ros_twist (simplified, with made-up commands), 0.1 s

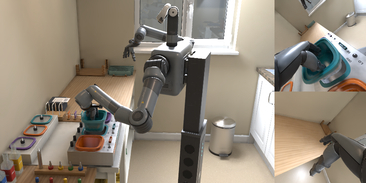R 500 -446 1199, 1 0 -100, 88 -48 1, 96, tips 17 -13 122, 29 106 123, 6 107 125, -18 107 121. L 415 262 1013, 3 -9 -100, -31 94 -10, 65, tips 21 -16 127, 29 -101 125, 6 -94 127, -13 -40 66. Base. Camera -369 1534 1767, 35 -86 -36, -93 -38 1

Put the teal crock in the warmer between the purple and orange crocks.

right_twist: {linear: {x: 0.000, y: 0.000, z: 0.000}, angular: {x: 0.00, y: 0.00, z: 0.00}}
right_gripper: {position: 0.096}
right_thumb: {thumb_x: 0.000, thumb_y: 0.000, thumb_z: 0.000}
right_index: {index_x: 0.000, index_y: 0.000, index_z: 0.000}
right_middle: {middle_x: 0.000, middle_y: 0.000, middle_z: 0.000}
right_ring: {ring_x: 0.000, ring_y: 0.000, ring_z: 0.000}
left_twist: {linear: {x: -0.002, y: -0.001, z: -0.010}, angular: {x: 0.00, y: 0.00, z: 0.00}}
left_gripper: {position: 0.096}
left_thumb: {thumb_x: -0.010, thumb_y: 0.003, thumb_z: 0.000}
left_index: {index_x: 0.000, index_y: 0.000, index_z: 0.000}
left_middle: {middle_x: 0.000, middle_y: 0.000, middle_z: 0.000}
left_ring: {ring_x: 0.000, ring_y: 0.000, ring_z: 0.000}
cmd_vel: {linear: {x: 0.000, y: 0.000}, angular: {z: 0.00}}
